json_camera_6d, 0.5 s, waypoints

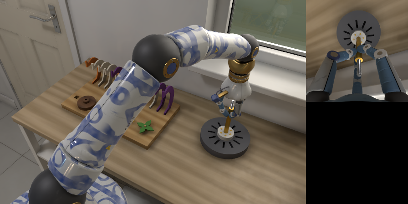R 260 36 939, 4 73 68, -10 -67 73, 8, tips 0 -8 145, 13 1 146, -12 9 146. Base. Camera 816, -2 -73 -68
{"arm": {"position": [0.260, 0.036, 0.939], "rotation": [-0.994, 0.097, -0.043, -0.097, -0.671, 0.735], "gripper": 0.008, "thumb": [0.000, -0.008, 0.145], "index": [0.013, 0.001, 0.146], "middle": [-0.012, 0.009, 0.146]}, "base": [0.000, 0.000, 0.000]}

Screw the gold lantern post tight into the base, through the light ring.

{"arm": {"position": [0.261, 0.034, 0.938], "rotation": [-0.544, -0.553, 0.631, 0.838, -0.397, 0.374], "gripper": 0.000, "thumb": [0.001, 0.002, 0.140], "index": [-0.008, 0.003, 0.136], "middle": [0.000, -0.001, 0.138]}, "base": [0.000, 0.000, 0.000]}
